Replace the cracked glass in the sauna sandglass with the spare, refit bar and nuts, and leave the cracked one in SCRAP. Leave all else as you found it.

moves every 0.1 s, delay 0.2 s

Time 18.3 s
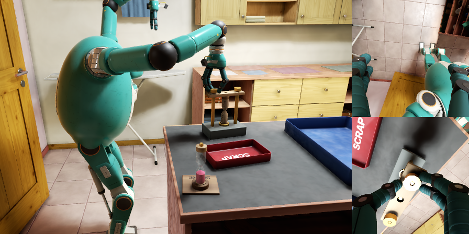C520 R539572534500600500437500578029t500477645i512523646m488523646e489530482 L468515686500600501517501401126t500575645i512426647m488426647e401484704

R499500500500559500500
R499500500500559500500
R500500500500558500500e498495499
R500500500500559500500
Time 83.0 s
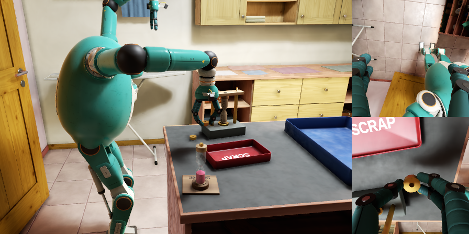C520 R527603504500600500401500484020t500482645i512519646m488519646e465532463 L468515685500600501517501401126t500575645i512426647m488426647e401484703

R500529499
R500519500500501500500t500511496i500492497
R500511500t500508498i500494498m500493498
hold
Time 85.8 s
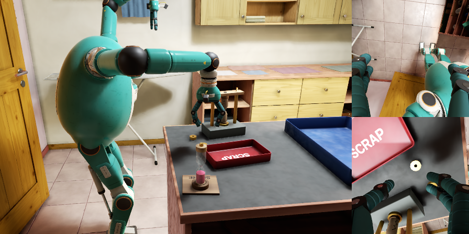C520 R530595505500600500403500525055t500463646i512535646m488535646e467532464 L468515685500600501517501401126t500575645i512426647m488426647e401484703

R533459514500529500500
R533463519500529500500
R531467526500529500500
R525471535500528500500
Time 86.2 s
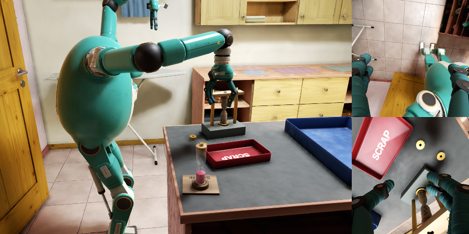C520 R543577511500600500422500563055t500463646i512535646m488535646e478530472 L468515685500600501517501401126t500575645i512426647m488426647e401483703

R517476542500528500500
R508484544500526500500
R502491540500522500500e513489520
R499497529500516500500e507488513
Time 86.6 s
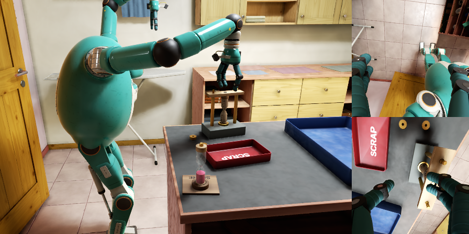C520 R552565529500600500458500591055t500463646i512535646m488535646e494528489 L468515686500600501517501401126t500575645i512426647m488426647e401483703

R498499518500511499500e504493507
R498500509
R499501503500501500500
R500500500
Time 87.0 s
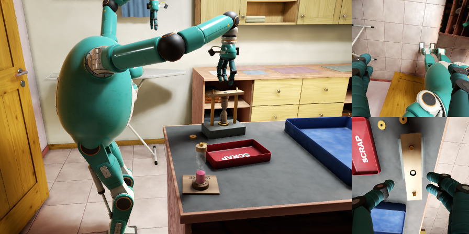C520 R551564538501600499474501597055t500463646i512535646m488535646e496524493 L468515686500600501517501401126t500575645i512426647m488426647e401484703

hold
hold
R500508500500499500500t500502500i500499500m500499500
R499517500t500503499i500498500m500498500
R499523500500498500500t500511498i500492499m500492499
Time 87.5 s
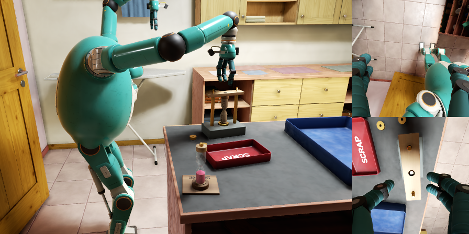C520 R551564539500600500474501597055t500463646i512535646m488535646e496525493 L468515686500600501517501401126t500575645i512426647m488426647e401484703

R499522500500498500500t500503500i500498500m500498500
R500519500t500510498i500492499m500492499
R500514500t500497501i500501501m500501501
R500507500t500496501
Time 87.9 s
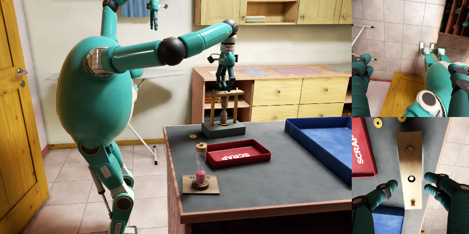C520 R551572539500600499472501596043t500470644i512531646m488531646e495528491 L468515685500600501517501401126t500575645i512426647m488426647e401484704

R500503500
hold
Rm500501500
Rt500504500i500496500m500496500
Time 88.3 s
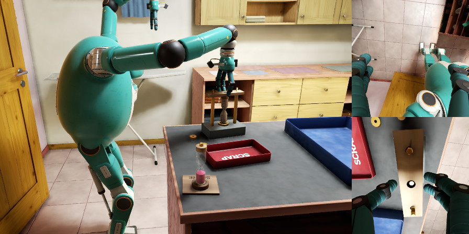C520 R551576539500600500472501596047t500467645i512531647m488531647e495530490 L468515685500600501517501401126t500575645i512426647m488426647e401484703

Rt500505500i500495500m500495500
Rt500505500i500495500m500495500
Rt500502500i500499500m500499500
Rt500506499i500495499m500496499
Rt500513496i500490497m500490497
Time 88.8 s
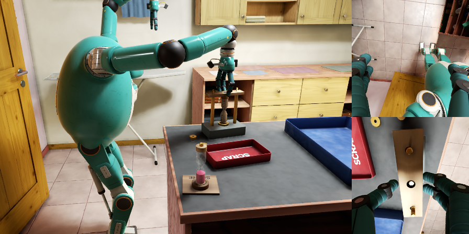C520 R551576539500600500472500596039t500472645i512528647m488528647e495530491 L468515686500600501517501401126t500575645i512426647m488426647e401484704

R500499500t500518494i500485496m500485496
R500493500t500515494i500487496m500487496
R500486500t500516495i500485496m500486496
R500481500t500515496i500486497m500486497
R499480500t500514496m500487497
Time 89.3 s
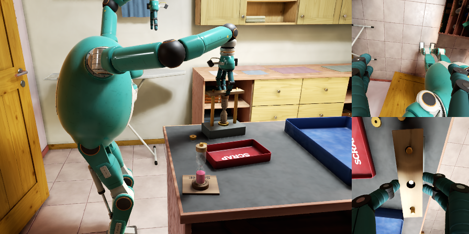C520 R551574539500600500472501596034t500475644i512526646m488527646e495530491 L468515685500600501517501401126t500575645i512426647m488426647e401484704

R493481502i500487497
R486484506t500514496i500488497m500489497
R473489512t500513496i500489497e492491492
R462496517t500512497i500490498m500490498e489493488
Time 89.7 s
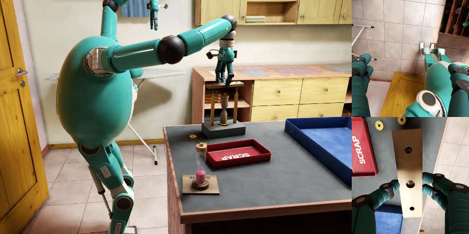C520 R549566539500600500472500596034t500474645i512526647m488526646e495526491 L468515685500600501517501401126t500575645i512426647m488426647e401484704

R455502519t500511497m500491498e489496487
R454506520i500491498
R456515520
R461523518t500510497m500492498
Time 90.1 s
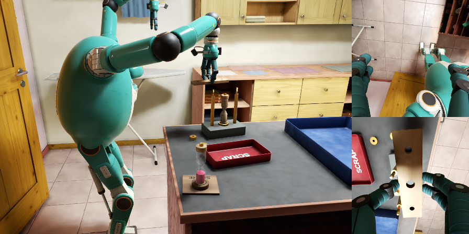C520 R530565547501600499472501596035t500474645i512526647m488526646e491524486 L468515685500600501517501401126t500575645i512426647m488426647e401484704

R468534514i500492498
R476542511
R483548507
R490550504500501500500
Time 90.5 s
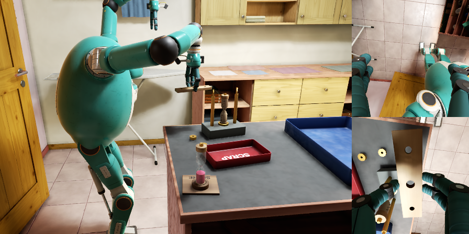C520 R515579553500600499472501596035t500474645i512526647m488526646e490528483 L468515685500600501517501401126t500575645i512426647m488426647e401484704

R496551502e502519499
R499551501
R500550500
R500548500
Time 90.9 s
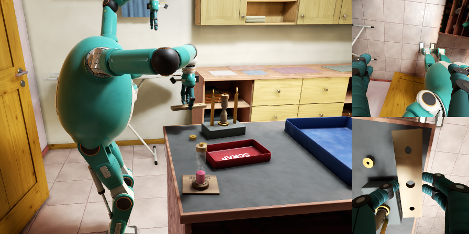C520 R512598554500600499473501596035t500474645i512526647m488526646e490535483 L468515685500600501517501401126t500575645i512426647m488426647e401484704

R500539500
R500529500
R500519500
R500512500
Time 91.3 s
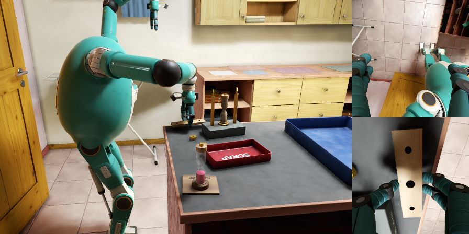C520 R512616554500600500473500596035t500474645i512526647m488526646e491545483 L468515685500600501517501401126t500575645i512426647m488426647e401484704

R501506500
hold
hold
Rt500512497i500492498m500492498
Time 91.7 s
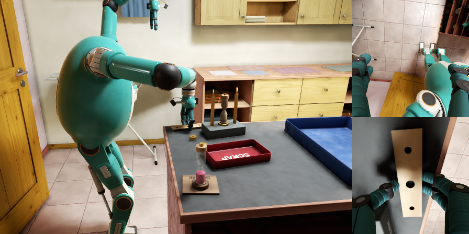C520 R512620554500600500473500596035t500473645i512525646m488526646e491548484 L468515685500600501517501401126t500575645i512426647m488426647e401484704

Rt500509498i500494499m500494499
R500501499t500503500i500498500m500498500
Rt500499500i500501500m500501500
R501500499t500498500i500502500m500502500
R500499499t500497500i500504500m500504500
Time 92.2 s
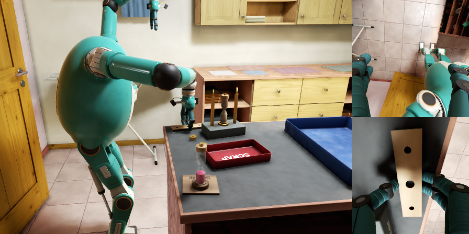C520 R512620554500600500473500596036t500472646i512526646m488526646e491548484 L468515686500600501517501401126t500575645i512426647m488426647e401484704

R500492500t500496500i500505500m500505500
R501483500t500494499i500507500m500506500
R503472501t500495500
R506465501
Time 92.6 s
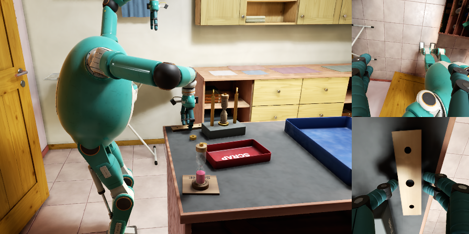C520 R512617554500600500473500596046t500468645i512531646m488531646e491546483 L468515685500600501517501401126t500575645i512426647m488426647e401484704

R513460502
R520457503e505478508
R525457505
R527458505
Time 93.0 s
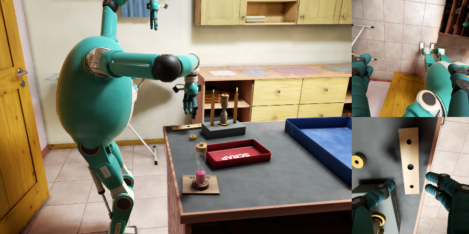C520 R518601555500600500473500596052t500465646i512534646m488533646e492538485 L468515685500600501517501401126t500575645i512426647m488426647e401484704

R528461504
R530461503500499500500
R532462499
R533464493
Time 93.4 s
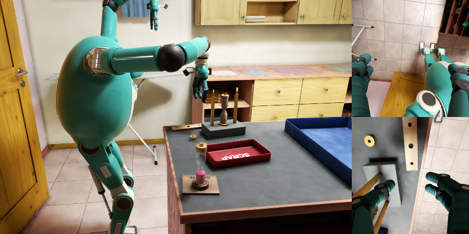C520 R528585557500600500473501596052t500465646i512534646m488533646e495533489 L468515685500600501517501401126t500575645i512426647m488426647e401484703

R531468484
R529473475500500500500
R525481467
R520489465
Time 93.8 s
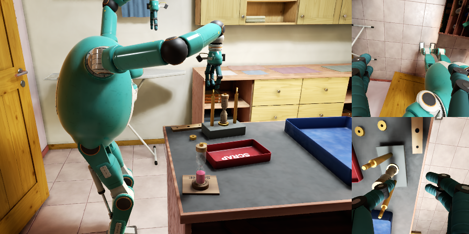C520 R542570553500600500472500596052t500465646i512534646m488533646e498528495 L468515686500600501517501401126t500575645i512426647m488426647e401484703

R513495471e494495492
R508498480
R504499490
hold
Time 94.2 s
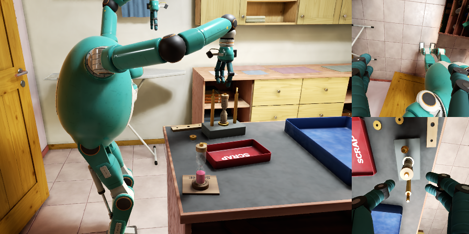C520 R551566539500600500472500596052t500465646i512534646m488533646e496525492 L468515685500600501517501401126t500575645i512426647m488426647e401484704

hold
hold
hold
R500510500t500504500i500496501m500496501
R500520500t500505500
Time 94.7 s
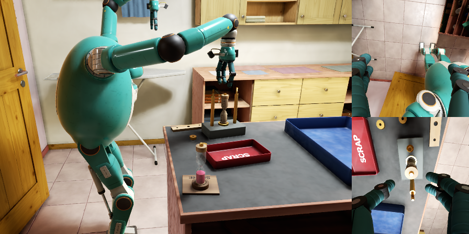C520 R551566539500600499472501596052t500465646i512534646m488533646e495525492 L468515685500600501517501401126t500575645i512426647m488426647e401484704

R501526499t500505500i500495500m500495500
R501527499500499500500t500501500i500499500m500499500
R501523500t500507499i500494499m500494499
R500516500t500503500i500497500m500498500
